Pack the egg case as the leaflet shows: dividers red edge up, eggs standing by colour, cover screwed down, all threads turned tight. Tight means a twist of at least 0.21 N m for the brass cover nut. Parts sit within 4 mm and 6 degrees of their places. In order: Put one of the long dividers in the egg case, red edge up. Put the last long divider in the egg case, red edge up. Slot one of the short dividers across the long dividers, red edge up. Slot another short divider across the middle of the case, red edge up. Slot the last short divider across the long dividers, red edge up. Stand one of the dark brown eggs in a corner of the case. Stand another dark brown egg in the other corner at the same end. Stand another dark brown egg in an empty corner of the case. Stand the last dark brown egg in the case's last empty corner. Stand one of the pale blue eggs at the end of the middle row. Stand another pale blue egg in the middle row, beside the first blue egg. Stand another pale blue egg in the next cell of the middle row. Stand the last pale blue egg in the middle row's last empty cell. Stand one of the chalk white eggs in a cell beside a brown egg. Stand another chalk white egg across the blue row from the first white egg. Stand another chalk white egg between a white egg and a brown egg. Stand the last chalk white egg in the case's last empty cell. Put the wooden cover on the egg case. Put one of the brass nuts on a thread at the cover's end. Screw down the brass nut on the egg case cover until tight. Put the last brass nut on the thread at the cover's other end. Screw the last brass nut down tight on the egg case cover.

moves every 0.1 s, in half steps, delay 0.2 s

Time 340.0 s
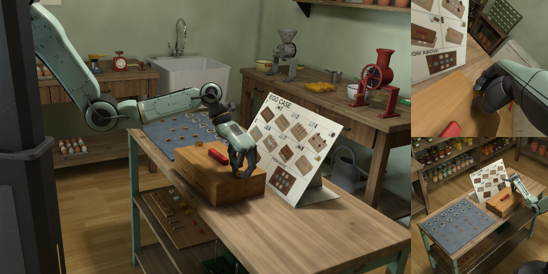C522 R534642537501600500572499431017t518538648i531572649m508576649r487552567e424598539

R498498494499520503500t509534485m499481491
hold
hold
R496498493501514502500
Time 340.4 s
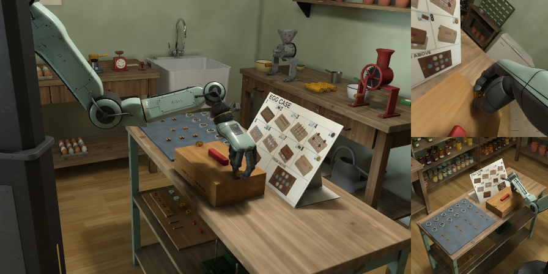C522 R534642537500600500563500422017t517538648i531571649m508576649r487552567e427596541

R496498493501526502500
R496498495501520502500
hold
Rt511534486
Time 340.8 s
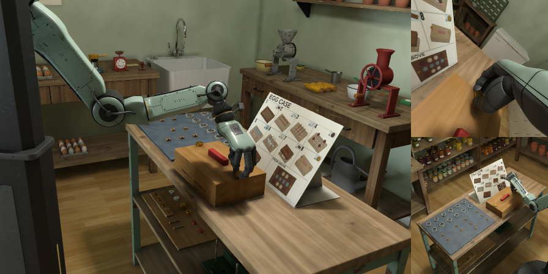C522 R534642537501600500554500416016t517538648i531571649m508577649r487552567e430594542

hold
Rt509526490i498491496m500485493
Rt503509498i499497499m500495498
R496498495t499500500i500501500m499500500
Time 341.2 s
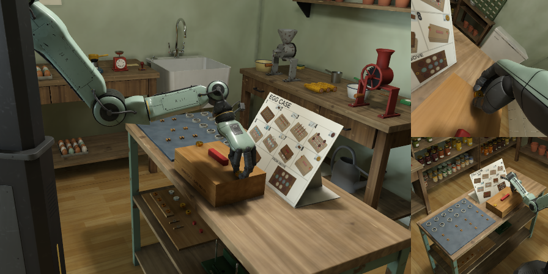C522 R534642537500600500554500416017t518538648i531571649m508577649r487552567e430594542

Rt500499500m499500500
Ri500501500m500501500
Rt500501499
Rt500499499i500502500m500504500
Rt500495499i499507500m500506500r500499503
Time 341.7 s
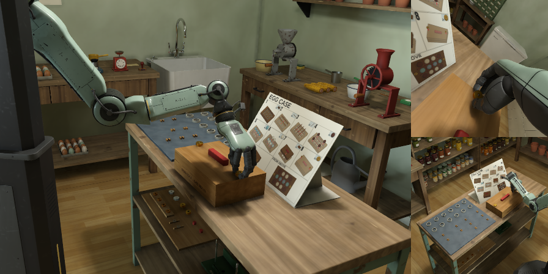C522 R534642536500600500553500415022t518535648i531574649m507578650r487552567e430594542

Rt501494500i499509500m500505500r500499506
Rm501502500r500499506
Rt502499501i500502501m501499500r500499507
Rr500499505
